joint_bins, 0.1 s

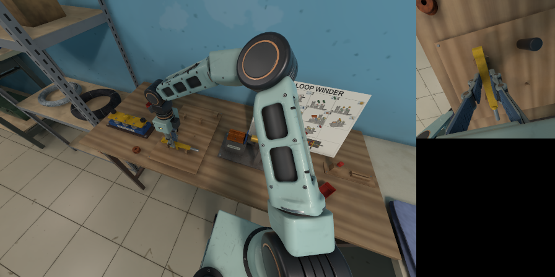R joints -25 52 48 90 -44 58 -4, 331 461 50, 1 0 -100, 100 1 1, 19. Torso joints 343. Base. Camera -11 160 641, 56 21 -80, 34 -94 0

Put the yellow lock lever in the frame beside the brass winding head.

129 125 130 128 130 131 127 0 128 128 128 128
